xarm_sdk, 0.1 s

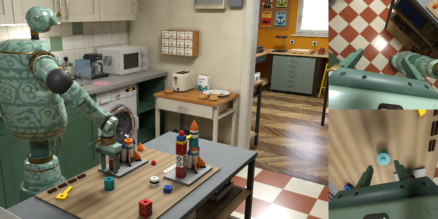R 233 -484 103, 0 0 -100, -49 87 0, 60. L 264 443 271, 43 -25 -87, -51 -86 0, 110. Base. Camera -154 -1830 759, 42 87 -27, 90 -43 0
right.set_servo_cartesian([232.7, -484.3, 102.8, 179.8, -0.2, -150.8])
right.set_gripper_position(461)
left.set_servo_cartesian([264.0, 442.7, 270.9, -179.8, -29.9, -30.5])
left.set_gripper_position(850)
base.move(0.0, 0.0, 0.0)

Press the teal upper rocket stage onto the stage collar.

right.set_servo_cartesian([227.3, -485.5, 91.5, 179.8, -0.2, -150.3])
left.set_servo_cartesian([264.3, 442.8, 270.7, -179.8, -29.9, -30.4])
base.move(-0.1, -0.2, 0.0)
